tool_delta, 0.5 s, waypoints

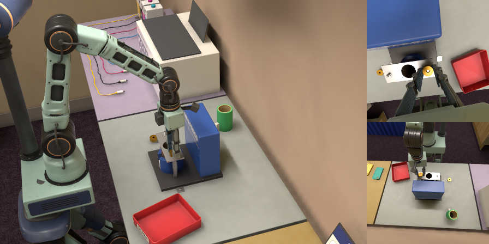R -94 1139 1361, 0 100 0, 39 0 -92, 31. Base. Camera 1279, -3 60 80, 100 5 0

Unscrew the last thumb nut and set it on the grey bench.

R500500500500500429470 B500500500
